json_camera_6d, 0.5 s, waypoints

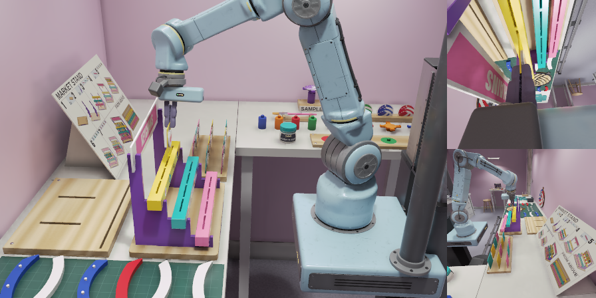R -129 -64 1135, -6 98 20, 100 6 -3, 1. Base. Camera 1498, 0 -90 -44
{"arm": {"position": [-0.129, -0.064, 1.135], "rotation": [0.045, -0.193, 0.980, 0.997, 0.064, -0.033], "gripper": 0.001}, "base": [0.000, 0.000, 0.000]}

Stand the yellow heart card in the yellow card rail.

{"arm": {"position": [-0.139, -0.012, 1.036], "rotation": [0.044, -0.190, 0.981, 0.997, 0.064, -0.032], "gripper": 0.001}, "base": [0.000, 0.000, 0.000]}
